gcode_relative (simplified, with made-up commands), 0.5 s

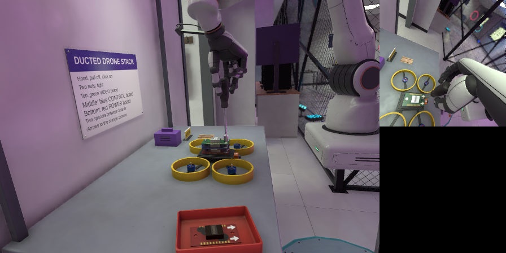R 491 71 1139, 0 2 -100, -40 -92 -1, 47, tips 21 32 176, 34 100 178, 9 101 178, -14 57 92, -31 57 82. Base. Camera 383 887 1215, 28 -93 -25, -96 -27 -8

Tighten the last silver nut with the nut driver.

G91 G1 X-0.5 Y-0.8 Z1.8 A-0.3 B-0.2 C56.5 S46.7
M100 (ring) 0.1 0.0 1.2
M100 (little) -0.3 -0.7 1.2
